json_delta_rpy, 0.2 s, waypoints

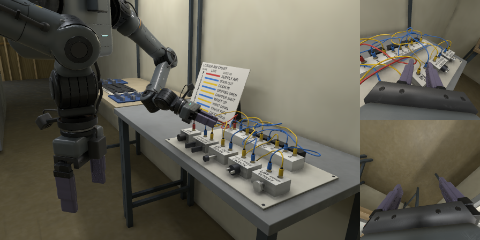R 260 -383 157, 0 0 -100, 0 100 0, 94. L 449 186 138, 94 -10 -34, -11 -99 0, 33. Base. Camera 549 -805 456, -21 93 -30, 97 23 1

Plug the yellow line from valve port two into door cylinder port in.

{"right": {"position": {"x": 0.5, "y": -0.3, "z": 0.1}, "rotation": {"roll": -0.1, "pitch": -0.1, "yaw": 0.0}}, "left": {"position": {"x": 16.7, "y": 15.2, "z": 42.4}, "rotation": {"roll": 0.0, "pitch": -0.3, "yaw": 0.0}, "grip": 0.70}, "base": {"forward": 0.0, "left": 0.1, "turn_left": 0.0}}
